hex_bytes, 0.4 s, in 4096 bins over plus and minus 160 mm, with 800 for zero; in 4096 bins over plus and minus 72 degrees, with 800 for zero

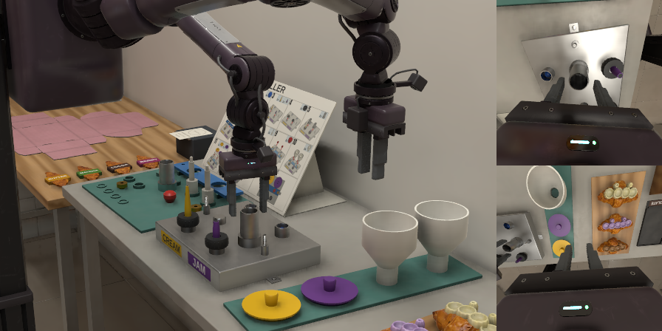R 209 468 1320, 0 100 0, 51 0 -86, 28. L -4 639 1563, 0 100 0, -95 0 -31, 56. Base. Camera 1613, 0 33 94, 100 1 0

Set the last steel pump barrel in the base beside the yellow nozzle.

7FF7FE7FF800800800BFA4748846458037FE7A37DD800800800
